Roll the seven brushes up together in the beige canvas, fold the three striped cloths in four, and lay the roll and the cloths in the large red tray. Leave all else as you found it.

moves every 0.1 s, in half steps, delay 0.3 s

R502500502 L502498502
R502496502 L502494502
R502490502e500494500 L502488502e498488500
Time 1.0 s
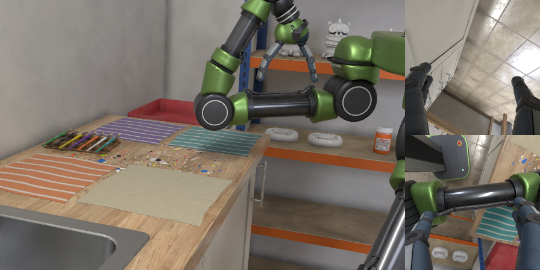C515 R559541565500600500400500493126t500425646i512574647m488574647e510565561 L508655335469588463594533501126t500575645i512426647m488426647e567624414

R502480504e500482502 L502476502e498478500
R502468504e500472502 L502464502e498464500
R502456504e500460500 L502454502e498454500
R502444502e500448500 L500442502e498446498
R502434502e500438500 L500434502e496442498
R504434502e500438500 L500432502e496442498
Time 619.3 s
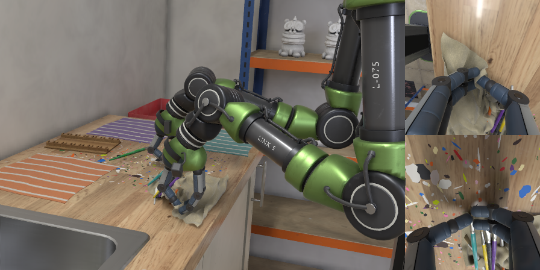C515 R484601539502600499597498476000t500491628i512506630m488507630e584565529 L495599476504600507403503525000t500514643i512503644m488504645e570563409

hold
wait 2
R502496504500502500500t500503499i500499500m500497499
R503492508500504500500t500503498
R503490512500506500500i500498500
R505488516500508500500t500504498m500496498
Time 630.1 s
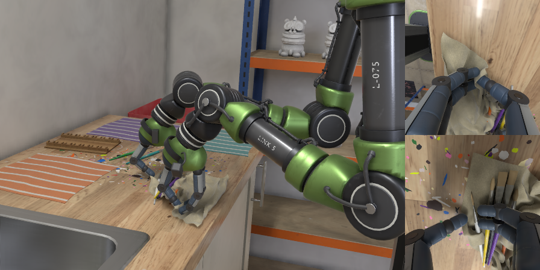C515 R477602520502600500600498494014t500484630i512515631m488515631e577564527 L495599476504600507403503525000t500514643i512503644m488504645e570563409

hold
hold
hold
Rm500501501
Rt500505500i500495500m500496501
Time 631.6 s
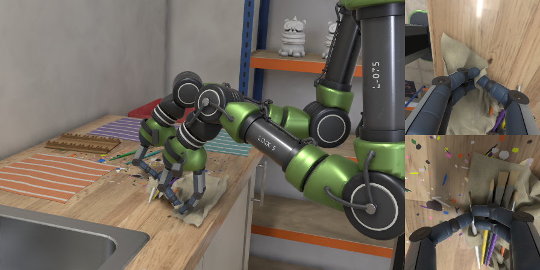C515 R477602520502600500600498494000t500492630i512507632m488509631e577564527 L495599476504600507403503525000t500514643i512503644m488504645e570563409

hold
Rm500496498
Rt500505498
Rm500492496
hold
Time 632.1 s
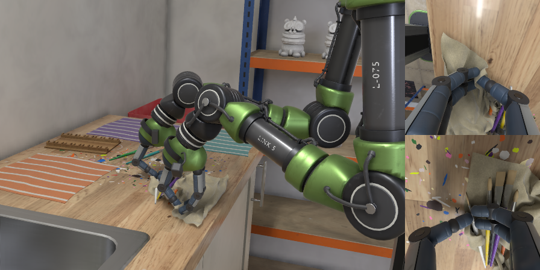C515 R477602520502600500600498494000t500492630i512505630m488512632e577564527 L495599476504600507403503525000t500514643i512503644m488504645e570563409

hold
hold
hold
R502500502
R502496504
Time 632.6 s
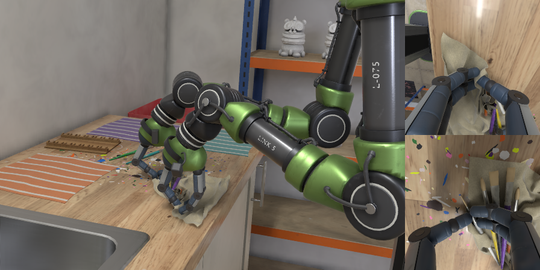C515 R477602520502600500600498494000t500491630i512505630m488513633e577564527 L495599476504600507403503525000t500514643i512503644m488504645e570563409

R502494506500502502500
R502494506
R502496504t500503498i500499500
R502496502500502500500i500499500
Rt500502499
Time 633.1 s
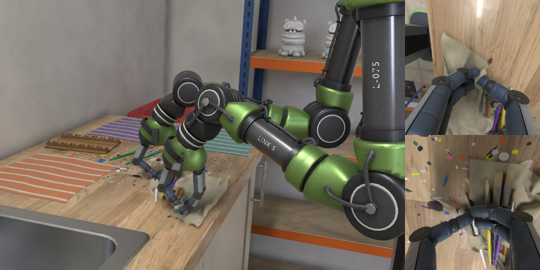C515 R477601521502600500600498494000t500493629i512505630m488508631e577564527 L495599476504600507403503525000t500514643i512503644m488504645e570563409

hold
hold
R502498504
R503498508500502500500m500498500
R503498514500504500500
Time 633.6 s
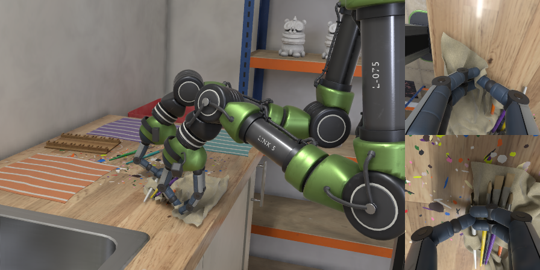C515 R477601521502600500600498493000t500495628i512505630m488506630e577564527 L495599476504600507403503525000t500514643i512503644m488504645e570563409

R503498516500506500500
R503496516500506500500i500498499
R503496516500506500500t500502499
R503496516500506500500
R503496516i500498500
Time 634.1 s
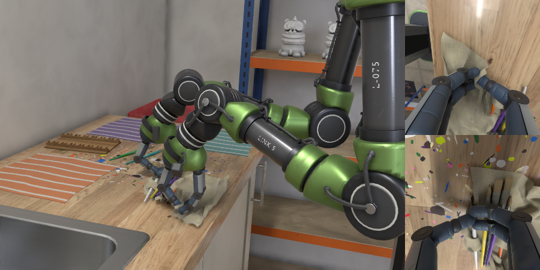C515 R477601523502600499600498491000t500495628i512505630m488505630e577564527 L495599476504600507403503525000t500514643i512503644m488504645e570563409

R503498516500504500500
R503498514500504500500
R503498510500504500500
Rt500503499i500498499
hold
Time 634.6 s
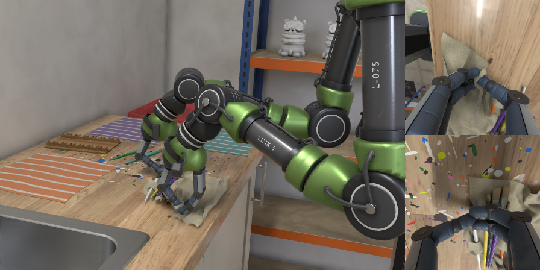C515 R477600526502600499599498487000t500495629i512504630m488505630e577564528 L495599476504600507403503525000t500514643i512503644m488504645e570563409

Rm500498499
hold
hold
hold
hold
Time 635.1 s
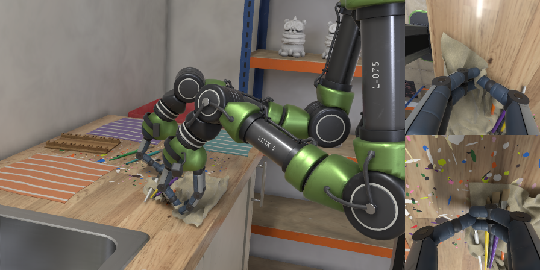C515 R477600528502600499599498486000t500496629i512504630m488505630e578564528 L495599476504600507403503525000t500514643i512503644m488504645e570563409

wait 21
R500496500t500501498i500499499m500499499
R498494502t500495500i500505500m500504500
R498490502t500489501i500510501m500509501
R498490502t500489501i500511501m500510501
hold
Rt500496500
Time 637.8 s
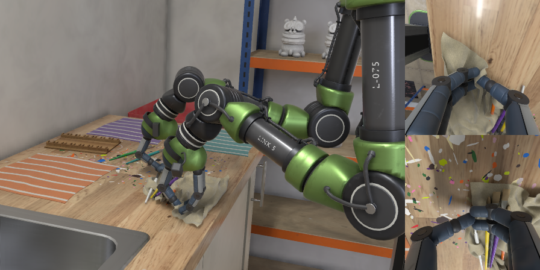C515 R477600528502600499599498486000t500494629i512506630m488506630e577564528 L495599476504600507403503525000t500514643i512503644m488504645e570563409

hold
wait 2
R500502496
R500508494
R499512490
R497512490500498500500
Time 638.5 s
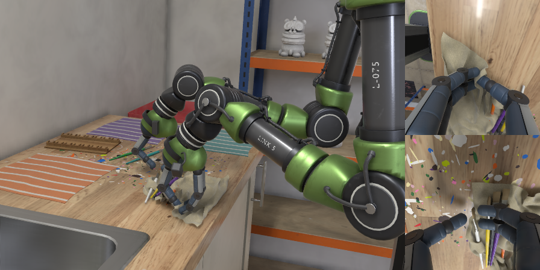C515 R477599528502600499599498486015t500483630i512516631m488515631e577564528 L495599476504600507403503525000t500514643i512503644m488504645e570563409

R497510488
R493508488
R491506491
R488504495500498502500
R486502495
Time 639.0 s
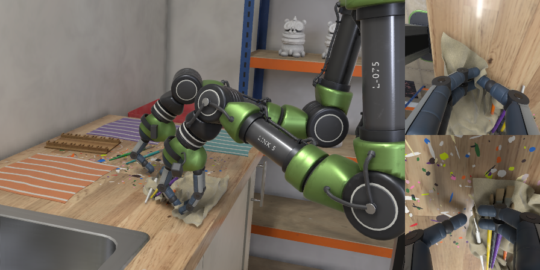C515 R476601526502600499599498487015t500483630i512516631m488515631e576564528 L495599476504600507403503525000t500514643i512503644m488504645e570563409

R486502495
R489502491500498500500
R491502487500496500500
R495500484500494500500
R497500484
